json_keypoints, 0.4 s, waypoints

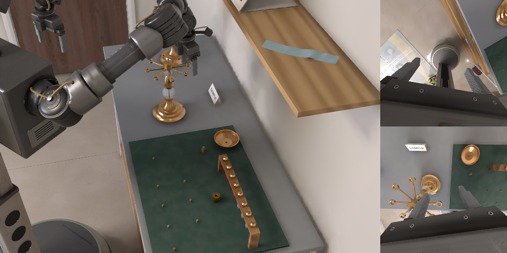R 616 -331 304, 10 -5 -99, -46 -89 0, 72. L 368 120 365, 0 0 -100, 0 -100 0, 110. Base. Camera -570 -1138 1312, 61 41 -68, 57 -82 1
{"right": {"points": [604.3, -324.8, 422.9, 636.6, -290.1, 303.5, 594.8, -371.7, 303.6]}, "left": {"points": [367.5, 119.9, 484.6, 367.7, 54.8, 364.7, 367.5, 184.8, 364.6]}, "base": [0.0, 0.0, 0.000]}

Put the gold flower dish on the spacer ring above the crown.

{"right": {"points": [585.3, -424.4, 320.6, 626.3, -383.7, 202.2, 580.0, -482.1, 202.3]}, "left": {"points": [367.7, 120.5, 484.3, 367.8, 55.4, 364.4, 367.7, 185.4, 364.3]}, "base": [0.0, -0.1, 0.000]}
